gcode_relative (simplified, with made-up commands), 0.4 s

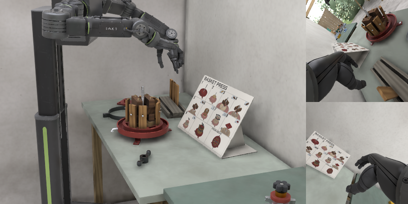R 491 -329 450, 20 19 -96, 89 38 26, 59, tips 12 4 105, 20 75 105, 6 75 106, -9 34 55, -18 33 50. L 477 402 238, 17 3 -98, -25 97 -1, 28, tips 12 -12 104, 12 -67 105, 6 -37 62, -8 -34 56, -18 -33 50. Base. Camera 605 -2062 847, -10 95 -31, 99 11 1

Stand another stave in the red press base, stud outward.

T1 G91 G1 X0.1 Y0.3 Z0.0 A0.0 B0.0 C0.0 S58.8
T2 G91 G1 X5.5 Y28.8 Z-46.9 A0.7 B-0.9 C3.0 S28.3
